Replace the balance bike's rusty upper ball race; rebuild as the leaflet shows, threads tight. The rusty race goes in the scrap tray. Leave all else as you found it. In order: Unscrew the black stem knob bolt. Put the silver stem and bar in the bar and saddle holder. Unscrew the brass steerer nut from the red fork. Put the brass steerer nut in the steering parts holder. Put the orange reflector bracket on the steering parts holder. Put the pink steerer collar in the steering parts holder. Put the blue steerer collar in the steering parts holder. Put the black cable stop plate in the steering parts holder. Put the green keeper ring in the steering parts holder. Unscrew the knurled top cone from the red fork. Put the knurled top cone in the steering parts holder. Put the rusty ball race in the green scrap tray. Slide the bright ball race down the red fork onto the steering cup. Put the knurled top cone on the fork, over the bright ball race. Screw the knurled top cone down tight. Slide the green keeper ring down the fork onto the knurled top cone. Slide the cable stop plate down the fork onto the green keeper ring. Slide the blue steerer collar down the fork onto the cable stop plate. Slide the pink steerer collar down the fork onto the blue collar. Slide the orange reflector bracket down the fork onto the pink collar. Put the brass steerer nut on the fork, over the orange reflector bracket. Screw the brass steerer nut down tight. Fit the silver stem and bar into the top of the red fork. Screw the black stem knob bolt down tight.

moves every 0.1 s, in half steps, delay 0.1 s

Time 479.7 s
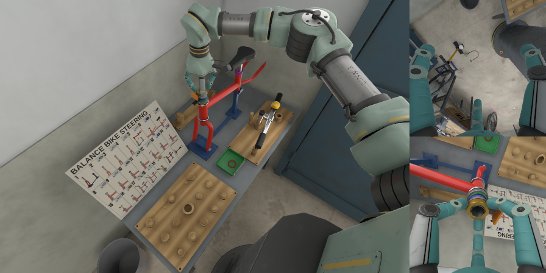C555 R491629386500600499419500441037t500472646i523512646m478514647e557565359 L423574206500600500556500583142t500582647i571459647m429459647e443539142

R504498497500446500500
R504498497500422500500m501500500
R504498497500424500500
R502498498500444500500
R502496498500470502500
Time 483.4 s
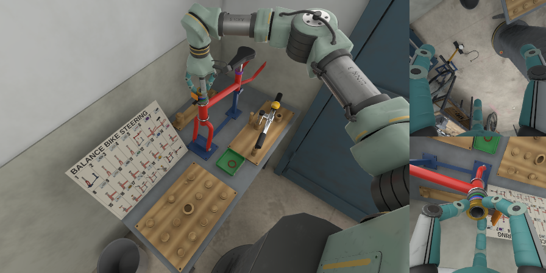C555 R492630386500600499417500444030t500477645i521504645m484519646e558566359 L422574206500600500556500583142t500582647i571459647m429459647e443539142

hold
R502498498500496500500t501526485i458499474m526461470
Rt501526485i458500474
R502498500500498500500t501526486i458501475m526460470
hold
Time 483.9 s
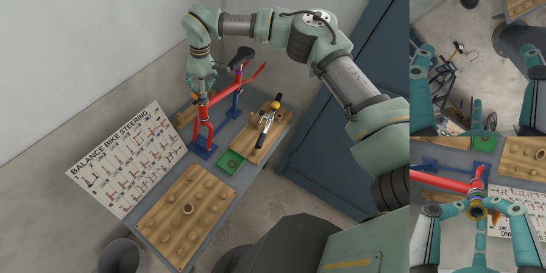C555 R492630386500600499415500448029t500477645i520505645m483518646e558566359 L423574206500600500556500583142t500582647i571459647m429459647e443539142

hold
Rt501527485i465493477m528462469
R502498500500500500500i473486480
Rt501529485i474486481
Rt501529485i475485482
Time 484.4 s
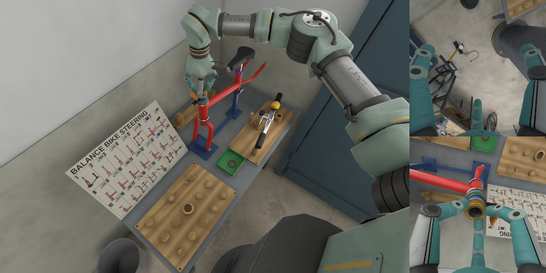C555 R491629385500600499416499446030t500475645i509517644m479513646e557566359 L422574205500600500556500583142t500582647i571459647m429459647e443539142

hold
Rt501527487i479486485m531469471
Rt500513495i490494494m517485490
Rt500500499i500501500m500500501
Rt500499500i501502500m498501500
Rt500497500i501502500m496500500
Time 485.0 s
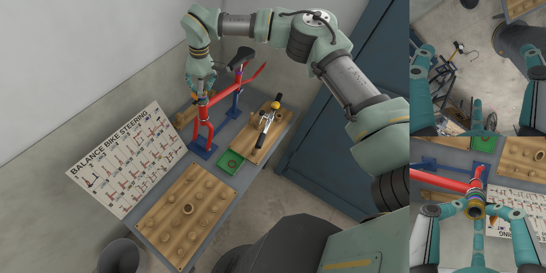C555 R491629385500600499416499446031t500473646i511516644m480514646e557566359 L422574206500600500556500583142t500582647i571459647m429459647e443539142

Rt500497500i501502499m497500499
hold
Rt500501500m499499500
Rt500503500
R502498502502494500500i499501500
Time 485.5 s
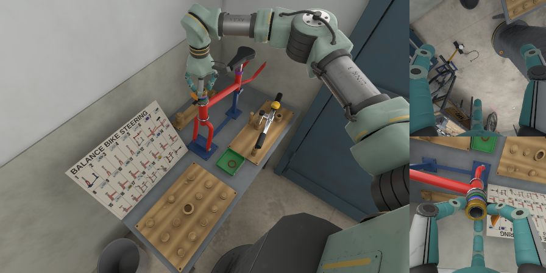C555 R492630385500600499415499447038t500471646i514518644m476515646e558566359 L423574206500600500556500583142t500582647i571459647m429459647e443539142

R501498506502482500500t500501500
R501498506502460500500i498501500
R501498504502438500500
R502498502500428500500i497499499
R502498500500432500500
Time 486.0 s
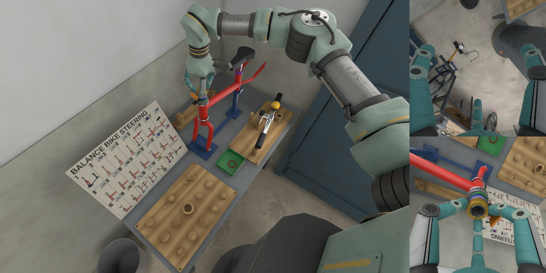C555 R491630386500600500432500427038t500473646i513521644m475515647e557566359 L422574206500600500556500583142t500582647i571459647m429459647e443539142

R504498499500446500500i498497499
R504496499500460500500i498496499
R506496499500472500500i499495499
R504496499500480500500
R504498499500484500500i499494499
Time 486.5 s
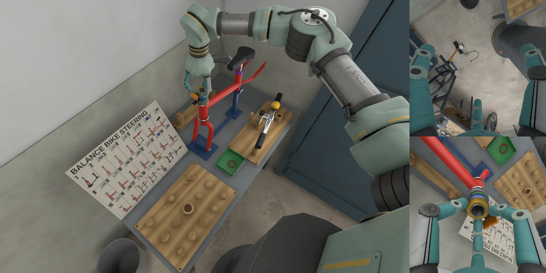C555 R491629386500600500461500408038t500473646i512522644m475515647e556565359 L422574206500600500556500583142t500582647i571459647m429459647e443539142

R504498499500484502500i499494499
R504498501500486502500i499493499
R504498501500486500500m501501500
R504498501500490500500i500492499m501502500
Ri500491499m502503500
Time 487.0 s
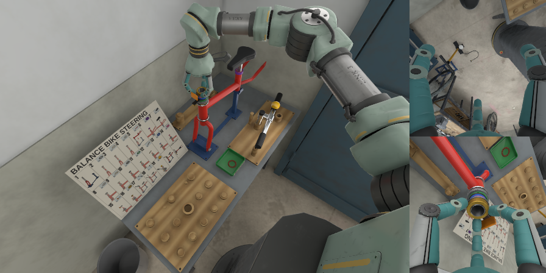C555 R491629386500600500472500404038t500473646i512522644m474513647e557565359 L422574206500600500556500583142t500582647i571459647m429459647e443539142

hold
Ri499490499m503504500
Ri498491498m503505500
Ri497491498m503505499
R504498499500510500500m504505499
R504498499500526500500i496491497m504505499
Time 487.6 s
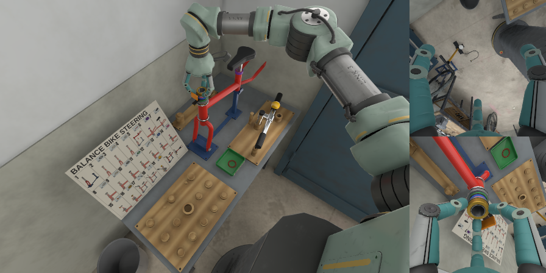C555 R491629386500600500473500404038t500473646i515520645m474513647e557564359 L422574206500600500556500583142t500582647i571459647m429459647e443539142

R504490499500528500500i495491497
R504476499m504504500
R504456497i494492497
R507440495i493493496m502502500
R519444479t500494500i508500500m494502500
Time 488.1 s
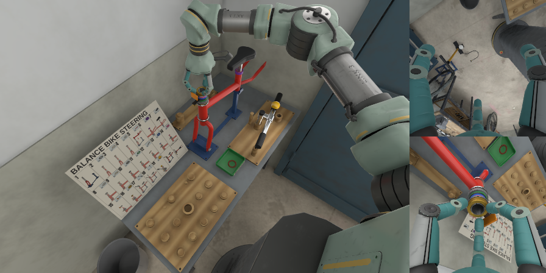C555 R492627386500600499461500408035t500473646i514515644m478518646e557563359 L423574206500600500556500583142t500582647i571459647m429459647e443539142

R537458463i515506503m492500500
R557476446500498500500t500494500i517507504m492499500
R572490436500494500500t500497501i512505503
R578502437500484500500i507502502
R575514443500472500500
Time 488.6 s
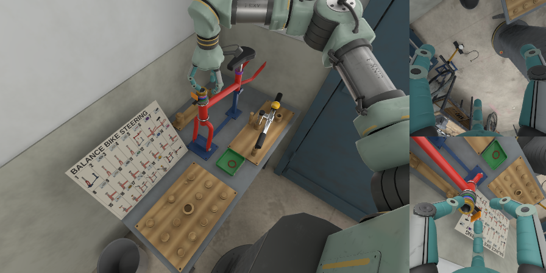C555 R500619379500600500462500407051t500466646i526517646m470518646e569559360 L422574206500600500556500583142t500582647i571459647m429459647e443539142

R563522459500460500500
R551526473500454500500
R542528482500454498500
R537528489498454498500
R533528493498454500500
